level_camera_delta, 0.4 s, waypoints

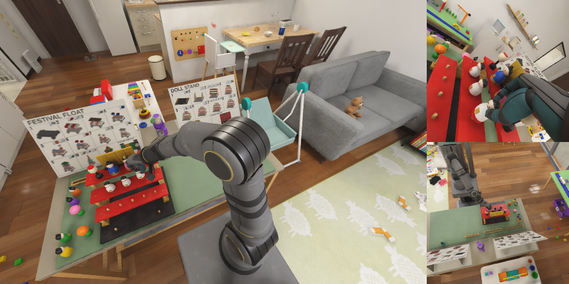R -299 551 340, -20 98 4, -96 -20 21, 8, tips 13 25 105, 13 55 105, 6 37 54. Base. Camera 729, 0 74 67, 100 0 0

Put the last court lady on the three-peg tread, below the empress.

R500504500500500501492t500508498i501493498m500500500 B500500500
